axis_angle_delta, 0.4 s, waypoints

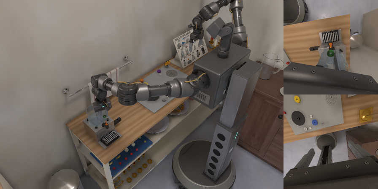R 372 -201 1177, 0 0 -100, 0 -100 0, 110. L 466 629 982, 0 0 -100, 37 93 0, 23. Base. Camera -489 1159 2094, 55 -50 -66, -70 -72 -4

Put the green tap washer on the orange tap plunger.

right position: 0.0 0.0 0.0
left position: -0.3 -0.1 -1.7; gripper: 1.8
base: 0.0 0.0 0.0
